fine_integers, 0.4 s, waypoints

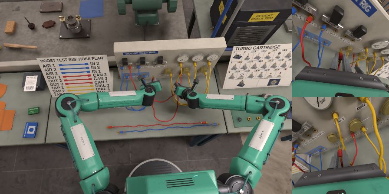R 664 -157 156, 77 22 -60, -5 -91 -40, 14. L 668 -1 229, 75 -24 -62, 1 -92 38, 13. Base. Camera 152 86 1270, 37 -3 -93, -8 -100 0
66406,-15657,15560,-25189,3091,-11584,1352,66812,-118,22938,25376,2448,11373,1349,0,0,0

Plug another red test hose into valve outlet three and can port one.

71673,-9015,8827,-24998,2764,-11490,0,71872,-6859,21143,25227,1964,11267,0,-14,-1,-4
